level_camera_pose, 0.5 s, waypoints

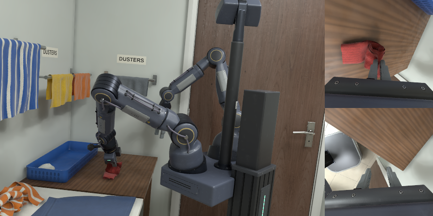R 12 358 1585, -10 99 14, -56 -17 81, 40. L -198 490 1446, 12 79 61, -2 -61 79, 6. Base. Camera 552, 1 13 99, 100 -8 0
R503590646490599514444483581040 L451623612512579561498439579006 B500500500

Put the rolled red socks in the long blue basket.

L450623610514576563501436577000
